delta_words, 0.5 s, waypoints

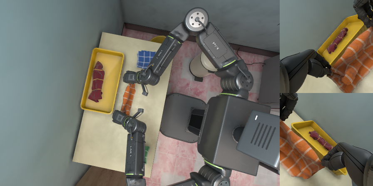R -62 876 134, -6 100 1, -99 -7 16, 0, tips 14 36 104, 18 43 106, 6 41 105, -10 38 102, -23 40 92. L -111 876 -48, -6 100 2, 92 6 -38, 0, tips 11 -36 104, 18 -44 106, 2 -43 106, -11 -38 102, -23 -40 92. Base. Camera 995, 0 100 8, 100 0 0

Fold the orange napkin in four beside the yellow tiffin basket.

R left 8 up 42 away 2 tipaway 1 tipleft 4t503528484i498482492m499492496r500500500l500500500 L left 8 up 42 away 2 tipaway 2 tipleft 4t506471484i498517492m502510495r500500500l500499500 B500500500
